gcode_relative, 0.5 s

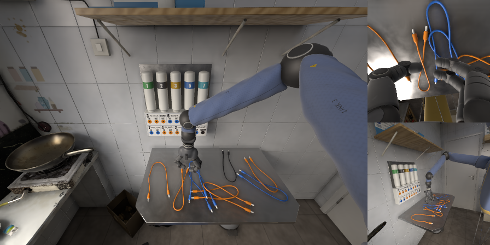R 709 60 105, -1 0 -100, -11 -99 0, 24, tips 0 -25 158, 15 23 160, -15 22 160. Base. Head 7 31. Camera 147 9 772, 85 11 -52, 13 -99 0

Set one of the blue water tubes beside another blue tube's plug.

G91 G1 X80.9 Y-2.4 Z6.6 A-0.2 B0.0 C1.4 S19.2
M100 (thumb) 0.0 2.0 -0.2
M100 (index) 0.0 -1.1 -0.3
M100 (middle) 0.0 -2.8 -1.1
